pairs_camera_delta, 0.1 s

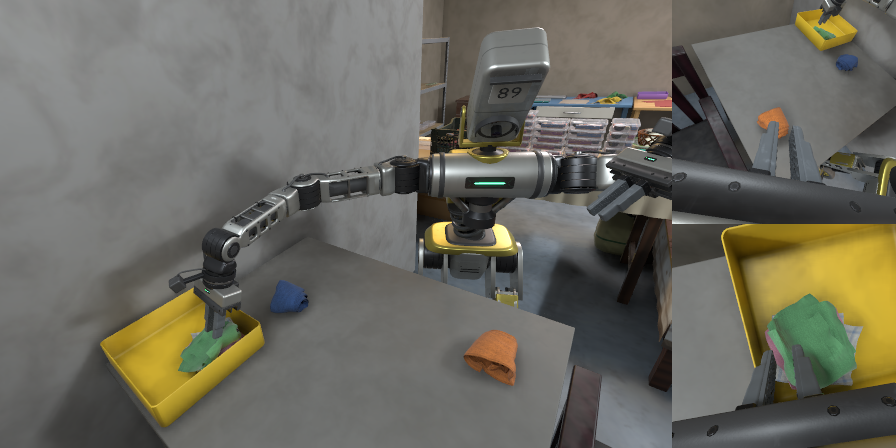R -278 239 743, -19 94 29, -77 -33 54, 20. L 482 -25 594, -70 68 21, -17 -44 88, 14. Base. Camera 637, -8 -89 -45

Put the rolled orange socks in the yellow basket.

R: position x=+0 y=-10 z=+1 rotation rx=-1.0 ry=+0.8 rz=+0.8 | L: position x=+0 y=+0 z=+0 | base forward=+0 left=+0 turn_left=+0.0
